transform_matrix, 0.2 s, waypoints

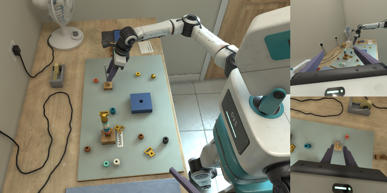R 565 -440 104, 40 0 -92, 0 -100 0, 40. L 424 174 293, 56 -83 -7, -83 -55 -6, 128. Base. Camera 488 386 1015, -7 -60 -80, -99 11 1
right matrix: 0.916 0.002 0.401 0.565 0.002 -1.000 0.000 -0.440 0.401 0.001 -0.916 0.104; gripper: 0.040
left matrix: -0.010 -0.830 0.557 0.424 -0.091 -0.554 -0.827 0.174 0.996 -0.059 -0.070 0.293; gripper: 0.128
base: 0.000 0.000 0.000

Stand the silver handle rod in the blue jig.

right matrix: 0.914 0.001 0.406 0.578 0.002 -1.000 -0.002 -0.440 0.406 0.003 -0.914 0.099
left matrix: -0.010 -0.830 0.558 0.424 -0.091 -0.554 -0.827 0.174 0.996 -0.059 -0.070 0.293
